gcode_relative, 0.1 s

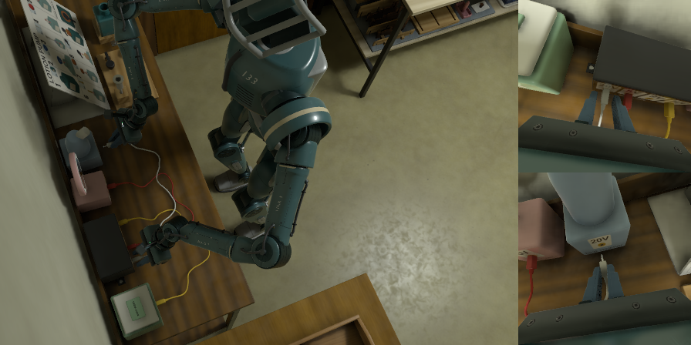R 484 -114 48, 58 -1 -82, -1 -100 0, 11. L 529 278 50, 59 -1 -81, 1 -100 2, 27. Base. Camera 517 733 1811, -23 -31 -92, -92 38 10

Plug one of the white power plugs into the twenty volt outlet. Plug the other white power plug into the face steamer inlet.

T1 G91 G1 X0.0 Y0.0 Z0.0 A0.0 B0.0 C0.0 S0.2
T2 G91 G1 X-0.1 Y0.0 Z5.1
